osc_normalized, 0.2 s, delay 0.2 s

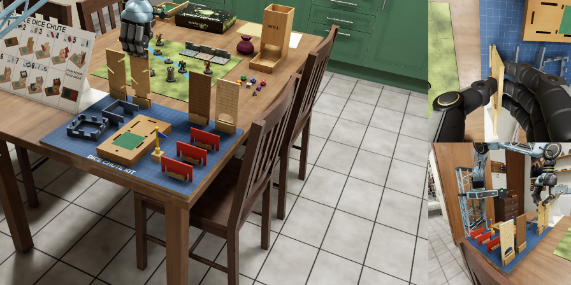R 845 -105 236, -12 1 -99, -99 10 12, 0, tips 0 -13 175, 30 10 178, 0 10 178, -30 9 178. Base. Camera -424 -832 855, 78 27 -57, 35 -93 5

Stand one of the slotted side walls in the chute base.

[0.000, 0.000, 0.000, 0.000, 0.000, 0.000, 1.00, 0.000, 0.000, 0.000, 0.000, 0.000, 0.000, 0.000, 0.000, 0.000, 0.000, 0.000, 0.000, 0.000, 0.000, 0.000]
